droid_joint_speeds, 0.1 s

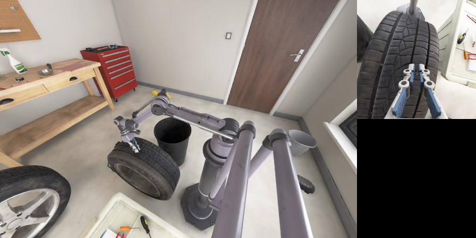R joints -5 80 131 8 114 -10, 522 74 688, -42 9 -90, -23 95 20, 9. Camera 36 403 1396, 33 -69 -64, -90 -43 0

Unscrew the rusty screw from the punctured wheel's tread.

[0.00, 0.00, 0.00, 0.00, 0.00, 0.00, 0.92]
